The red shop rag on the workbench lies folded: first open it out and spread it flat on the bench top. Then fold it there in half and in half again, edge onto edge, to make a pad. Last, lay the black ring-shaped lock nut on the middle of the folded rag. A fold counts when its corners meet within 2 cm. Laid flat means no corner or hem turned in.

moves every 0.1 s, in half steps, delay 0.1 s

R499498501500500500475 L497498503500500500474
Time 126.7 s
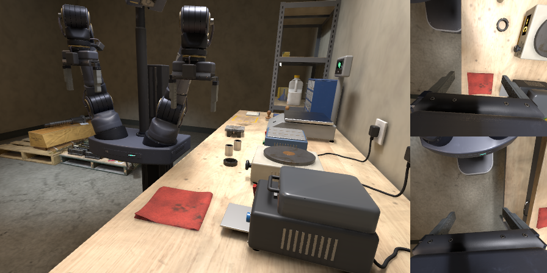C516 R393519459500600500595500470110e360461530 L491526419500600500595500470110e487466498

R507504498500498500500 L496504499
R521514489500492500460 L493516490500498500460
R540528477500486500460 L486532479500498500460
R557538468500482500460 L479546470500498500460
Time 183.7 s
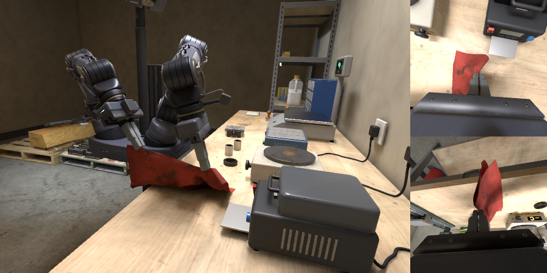C516 R457548400552579469541509591002e382496483 L501556387529595494480500402002e486483467

R504424504496500510500 L499446504498490493500
R503426503496500510500 L499444504498488493500
R503426503495500509500 L499444504498488493500
R503430503495502509500 L499448504500490494500
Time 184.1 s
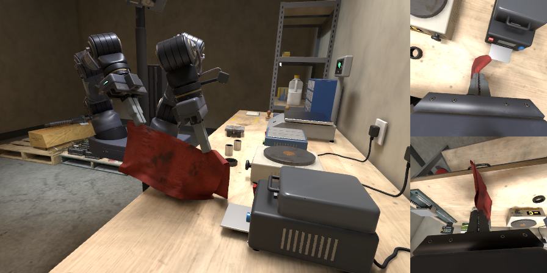C516 R458530400546582465541515590002e390496486 L501543387534594496489500401002e483481468

R503442503496502507500 L499456504500492494500
R500458506496500504500 L500468503500494494500
R497478506 L499482501
hold
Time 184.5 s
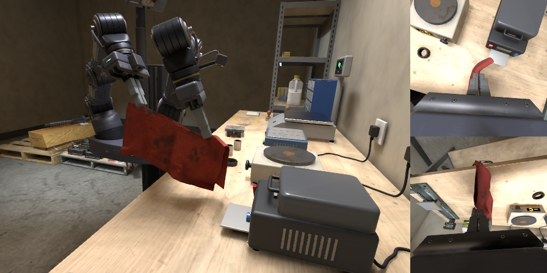C516 R459521400542583463541519589002e399503485 L501536387537593497494500400002e481481467

hold
hold
hold
hold
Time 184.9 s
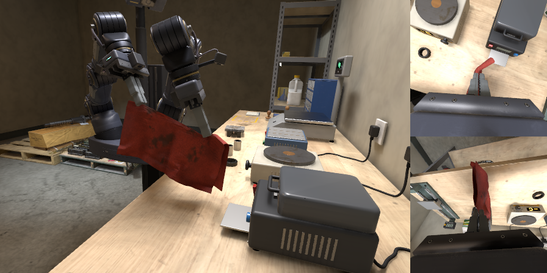C516 R459521400542583463541519589002e399504485 L501536387537593498494500400002e481481467

hold
hold
hold
hold
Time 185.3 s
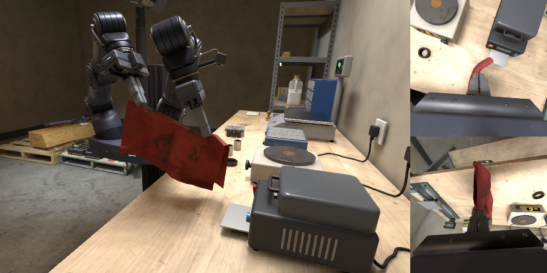C516 R459520400543583463541519589002e399504485 L501536387537593498494500400002e481481467

hold
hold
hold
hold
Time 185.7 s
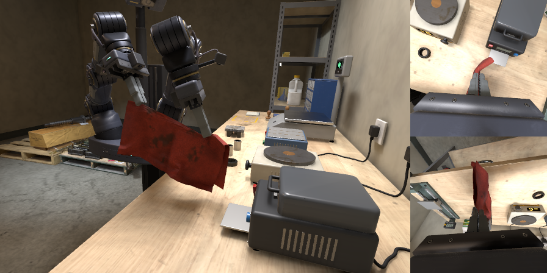C516 R459520400543583463541519589002e399504485 L501536387537593498494500400002e481481467

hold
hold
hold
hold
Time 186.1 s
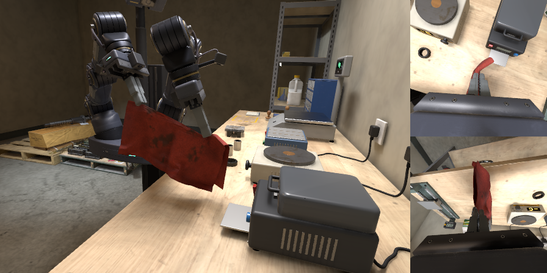C516 R459520400543583463541519589002e399504485 L501536387537593498494500400002e481481467

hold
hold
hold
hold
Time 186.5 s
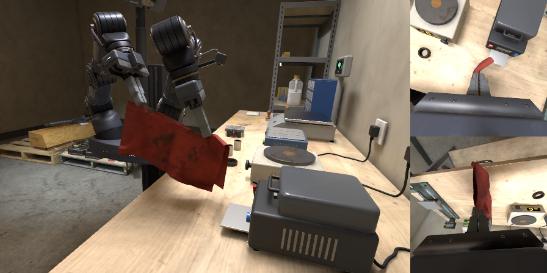C516 R459520400543583463541519589002e399504485 L501536387537593498494500400002e481481467

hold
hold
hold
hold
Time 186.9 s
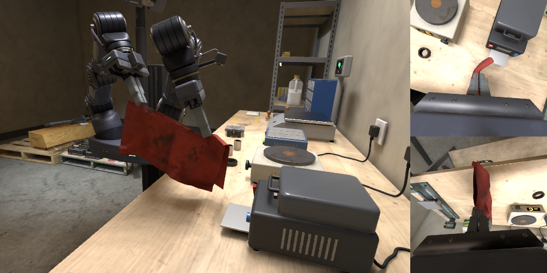C516 R459520400543583463541519589002e399504485 L501536387537593498494500400002e481481467

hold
R510510507501500496500 L516506506500496500500
R526522510505500491500 L532514510500492500500
R535534516507498487500 L540520513500490500500e523508499
R535544521507498487500 L539524517499490501500e524506503
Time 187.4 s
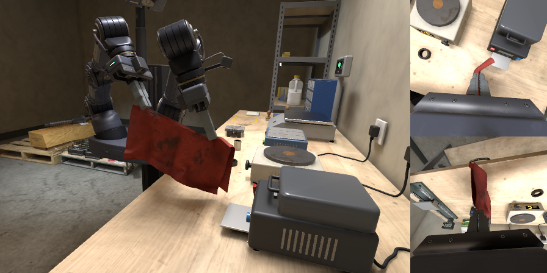C516 R464525401547581466541514590002e397501485 L507539388537593500498500400002e483481467

R515548533508500488500 L522528529499490501500
R497552541512500492500 L503530538500490503500
R485552546513500495500 L493530543499492504500
R489556544510500495500 L493534543499494504500
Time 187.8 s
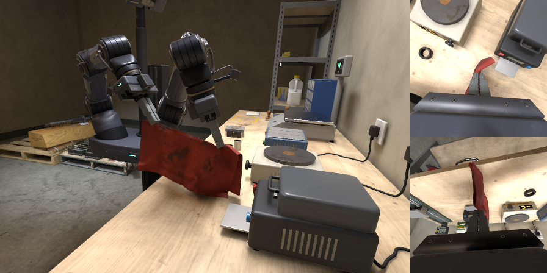C516 R466537408552581472542504591002e388492488 L510546395535594502505500400002e487479472

R493560548507500495500 L498542547500496506500
R498564552503498497500 L502548551500496506500
R503564552500498497500 L505550551500498506500
R505566554498500496500 L505552554500500506500
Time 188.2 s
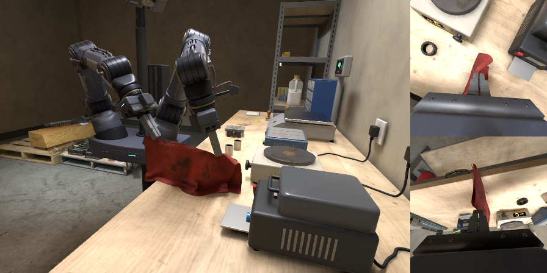C516 R465549417554580475541501591002e382488490 L510555404532595502508500400002e488476477

R503566552498500496500 L506552552500500506500
R502566554498500496500 L505552551497500506500
R502566554 L505554551497500506500
R502564551500500497500 L505552551500500506500
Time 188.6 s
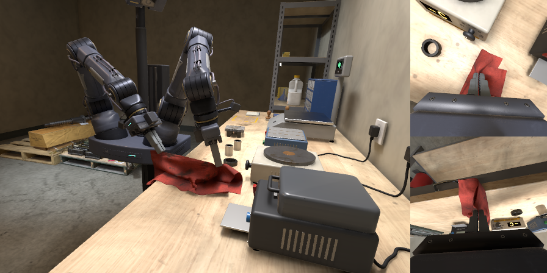C516 R467565430557578473542501591002e380485491 L511568416527596501508499400002e491473484

R502558548498500496500 L503548549500500506500
R500550547 L502540548500500506500
R496528543500500497500 L497520541499500507500
R494510536500500497500 L496506534499500507500
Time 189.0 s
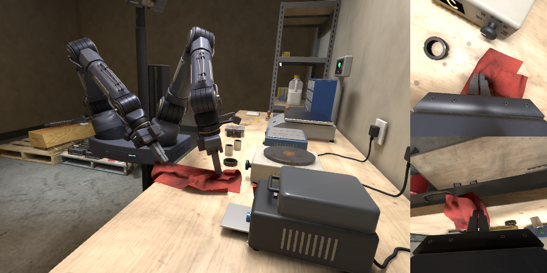C516 R467575438559576473542500591002e380485491 L512577425523597502508500400002e492473486

R494500521 L495498520
hold
R499498501
L500498503
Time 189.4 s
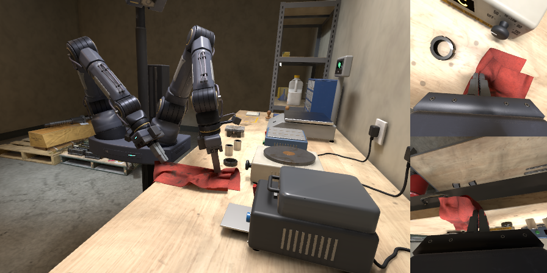C516 R466576441560576473542500591002e379484492 L511577428521598501508500400002e493472489

hold
hold
hold
R500480497 L500484494
R501460490502500504500 L500470489500500497500
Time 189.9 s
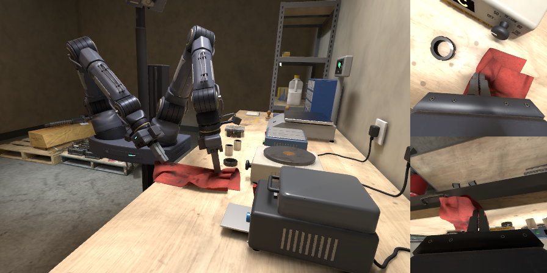C516 R466576441559576473542500591002e379484492 L512577428521598502508500400002e493471489

R501442484503500508500 L499456483500500494500
R501432479502500510500 L501446479501500493500
R502426477502500510500 L502442477501500493500
R505428480503500511500 L504444481500500492500
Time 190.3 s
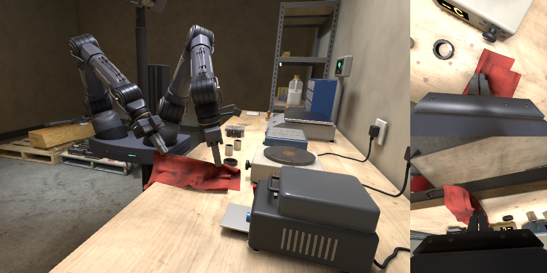C516 R467563437555579474542501591002e381480497 L512567423525597502508500400002e491470490

R509424484503500511500 L506444484500500492500
R512424490503500511500 L510444490501500493500
R512424492503500511500 L511444494500500494500
R514426494503500511500 L511446497500500494500
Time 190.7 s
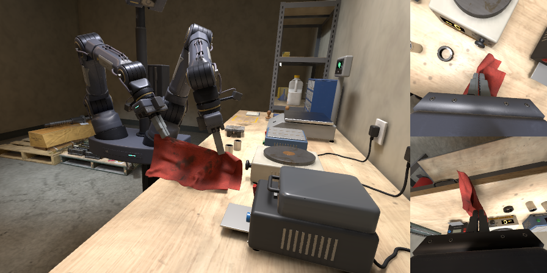C516 R469547433548584476542502591002e386479500 L513555420530595502508500400002e490469492

R517426497502500510500 L511446497501500493500
R517426497503500511500 L511446497501500493500
R515426495503500511500 L511448497500500494500
R515428495502500510500 L511448497500500494500
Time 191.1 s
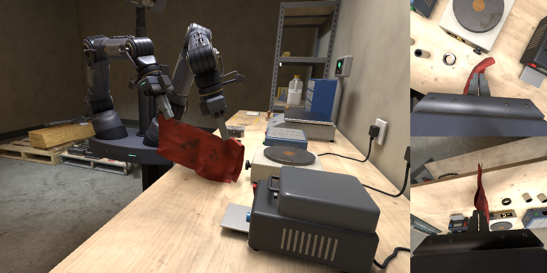C516 R473531432541589479541503591002e395483500 L516544419534594503508500400002e489468493

R511440497503500508500 L508456497500500494500
R507454498503500506500 L506466500500500494500
R503476500 L501484501
L500492503
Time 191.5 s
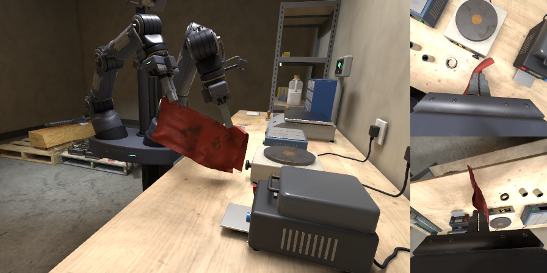C516 R476521431536591481541503591002e403490497 L518536418537593503507500400002e489468493

R497496503 L500498503
hold
hold
hold
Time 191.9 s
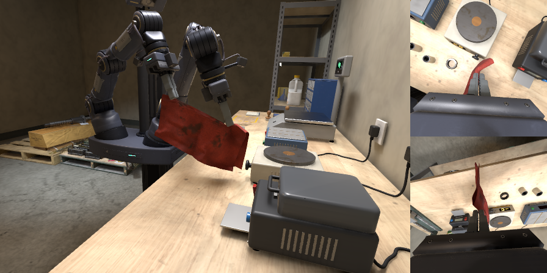C516 R476519430536591480541503591002e405492497 L518536418537593503507500400002e489468493

R496498504
hold
hold
hold
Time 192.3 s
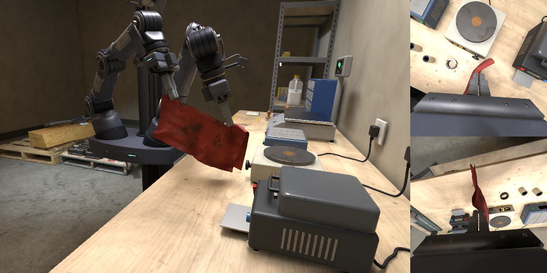C516 R476519431537591480541503591002e404492497 L518536418537593503507500400002e489468493

hold
hold
hold
hold
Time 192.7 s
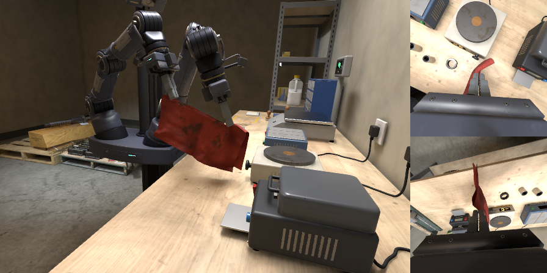C516 R476519431537591480541503591002e404492497 L518536418537593503507500400002e489468493

hold
hold
hold
hold
hold
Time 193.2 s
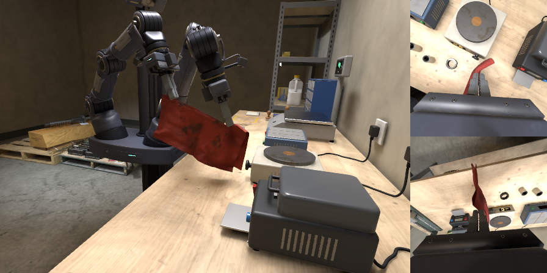C516 R476519431537591480541503591002e404492497 L518536418537593503507500400002e489468493

hold
R499516499499500499500 L503510497
R498534493498500496500 L504520490
R490544488498500493500 L497528483
R482546484495500490500 L488528481499502501500
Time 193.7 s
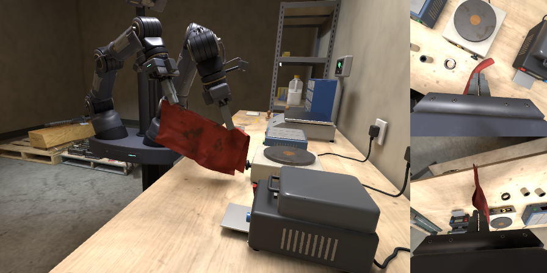C516 R476526429539590480541503591002e400489497 L518540416537593503508500400002e489469490

R471548481495500487500 L478526480499504501500
R467546480495500487500 L474524478499504501500
R464544477495500487500 L471524476500506503500
R465544476497500486500 L471522473500508503500
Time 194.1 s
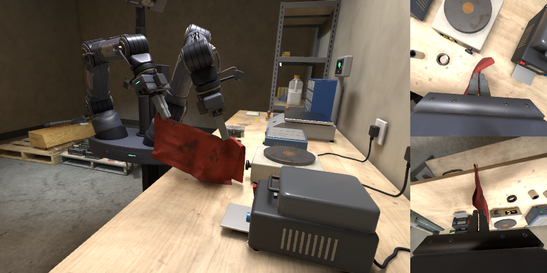C516 R469536423547585477541502591002e389484495 L513546410535593502504500400002e489471485

R465544473497500486500 L469522469499510504500
R466544469495500487500 L469522469499510504500
R469550463495500490500 L472532463500510506500
R470556459498500493500 L472542457499512507500
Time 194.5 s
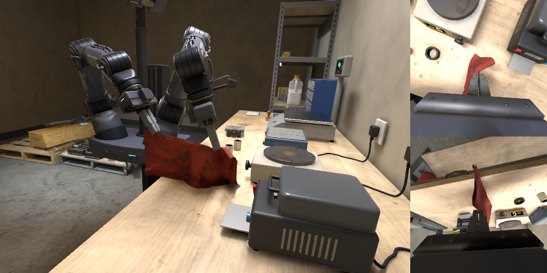C516 R462546416555580474542501591002e380486490 L507552403532595499497500400002e488475479

R473562453498500496500 L476552453500512508500
R473560453498500496500 L477552454500510508500
R474562454498500496500 L476554453499510507500
R476560453498500496500 L476552453500510506500
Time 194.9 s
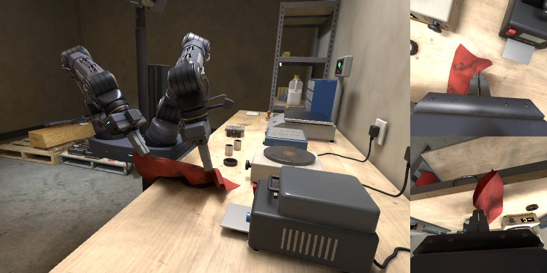C516 R457560405557578474541500591002e377496482 L502563392526596497489500401002e488482468

R474562451498500496500 L476554453500510506500
R474562451498500496500 L476552453499510507500
R476550458 L477542457499510507500
R477536463497500497500 L477530463500510506500
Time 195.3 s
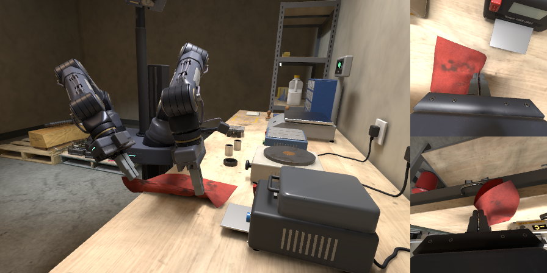C516 R453572396559576474541499591002e376506476 L497574382522597496482500402002e487490461

R478518468 L478516468500508503500
R478506477 L478504474500506500500
R487498488 L487498488499504499500
L496498499
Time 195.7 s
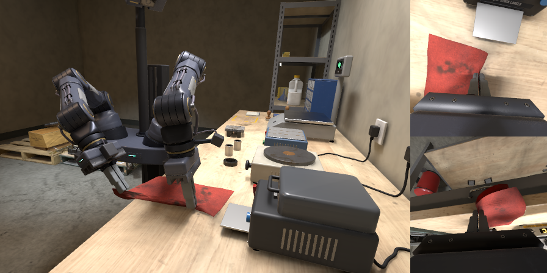C516 R448576389560575473541500591002e375514472 L493577376520598496477500403002e485497454

hold
R499498504
hold
hold
hold
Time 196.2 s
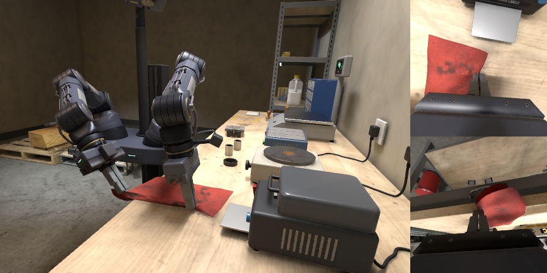C516 R448576389560575473541500591002e375515472 L493577375520598495477500403002e485497454

L499498501500500500520
hold
hold
hold
L499494504
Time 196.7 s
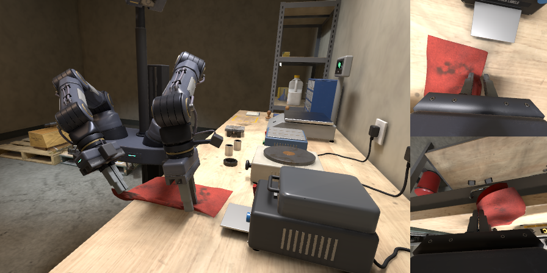C516 R448576389560575473541500591002e375514472 L493577375520598495477500403022e485497454

L496478504
L493460505500498500504
L490452510499488504500
L491456516499478507505
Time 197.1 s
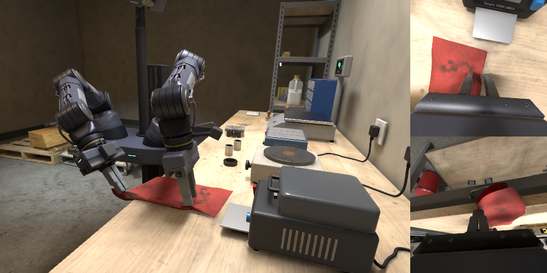C516 R448576389560575473541500591002e375514472 L492572376520598495478500402026e484496455

L492470517499470510500
L494484519499466510505
L495488520499464510500
L495488520499466510505
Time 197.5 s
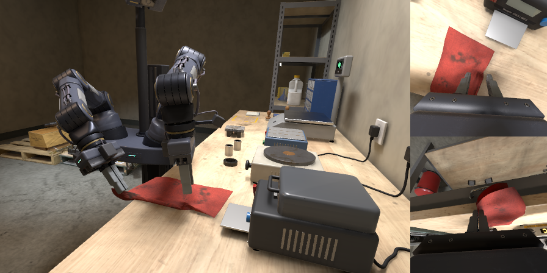C516 R448576389560575473541500591002e375515472 L491566380513599499504498400036e485492458

L495490520499466510500e514496508
L495490520499464510505
L495488520499464510500
L494490519499466510505
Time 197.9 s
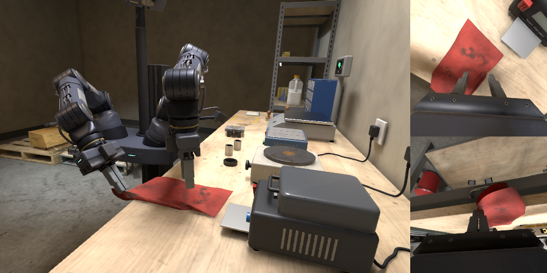C516 R448576389560575473541500591002e375514472 L490564383506600500527498404046e487491460

L494490519499466507500
L496492519497464506503
L495494517499464504500
L495494517500464503504
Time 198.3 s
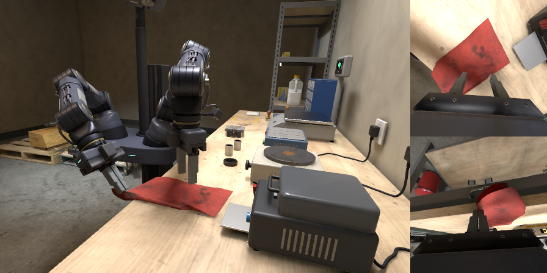C516 R448576389560575473541500591002e375514472 L489563387501600500555499416054e488487464

L494496516501464501500
L496498516500462500503
L496498516500464500500
L496496516500464500504
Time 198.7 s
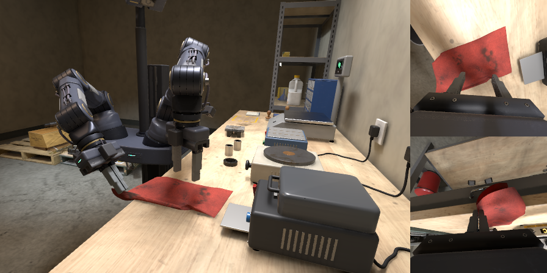C516 R448576389560575473541500591002e375514472 L489563389500600500573500432061e488485465

L496498516500464500500
L498498514499464499503
L498498514499466499500
L495498514500466500500
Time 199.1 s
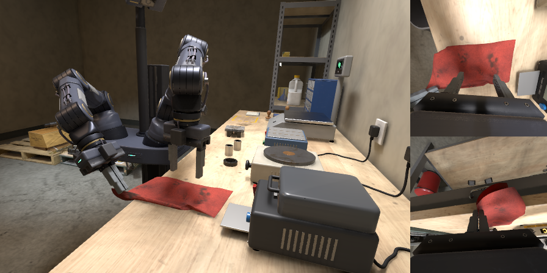C516 R448576389560575473541500591002e375514472 L488563392500600500590499456068e486482468

L498498511500474500500
L497496509500484500500
L497496506500492500500
hold
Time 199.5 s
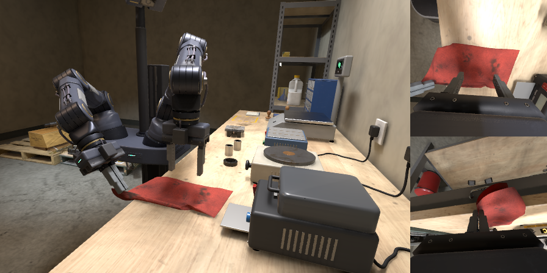C516 R448576389560575473541500591002e375514472 L488563394500600500595500470068e486481469

hold
R500498503500500500524
hold
hold
R497498503
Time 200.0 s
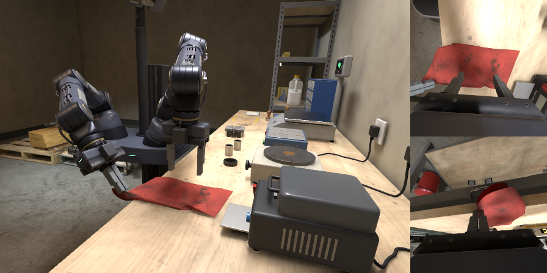C516 R448576389560575473541500591002e375515472 L488563393500600500595500470068e486481469

hold
hold
R497494503
R489484506
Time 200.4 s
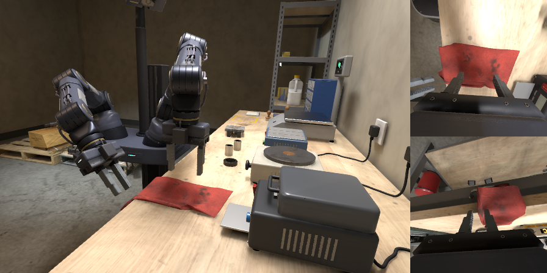C516 R448576389560575473541500591026e375515472 L488563393500600500595500470068e486481469

R476472511
R464458518501500501500
R454452529502500504500
R445452542503498508500
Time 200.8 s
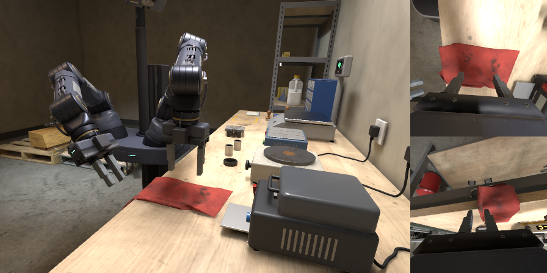C516 R442569392559576473541500591026e371509474 L488563393500600500595500470068e486481469

R440454553505498510503e465432538
R437454559506498511500
R437454562506498514500
R437456559506496514500
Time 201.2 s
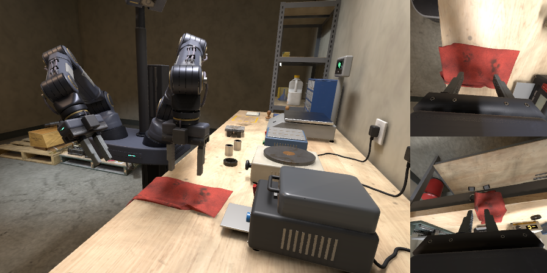C516 R430560403554581476540500592026e363494482 L488563394500600500595500470068e486481469

R441460555505496513500
R456470541505498510500
R471480528505498507500
R485488516
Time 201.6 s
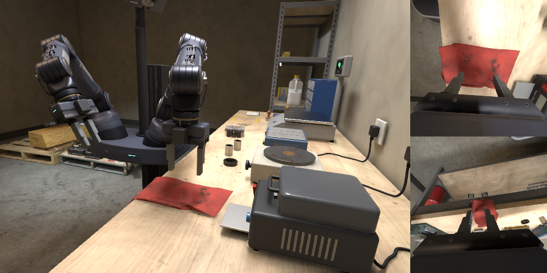C516 R419552413547586480538500592029e356483492 L488563394500600500595500470068e486481469

R493496507
hold
hold
hold
hold
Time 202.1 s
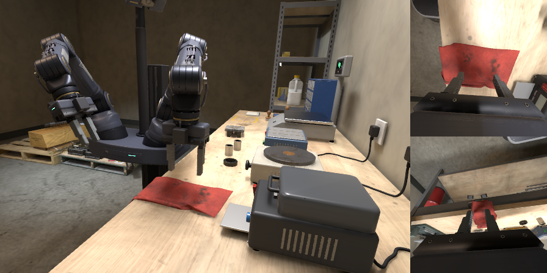C516 R418552413546586481538500593029e356482493 L488563393500600500595500470068e486481469

hold
L487512505500500500494
L476526508500502500480
L464540510500504500500
L457546512500506500474
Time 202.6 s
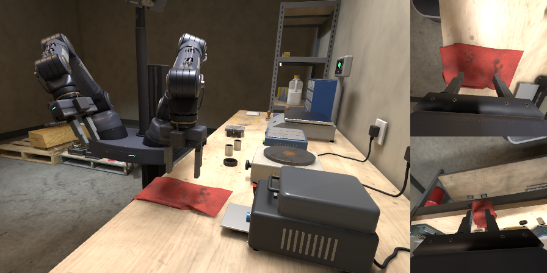C516 R418552413546586481538500593029e356482493 L485567394500600500595500469067e485481468

L461544510
L471540508500504500500
L486532506
L496524504
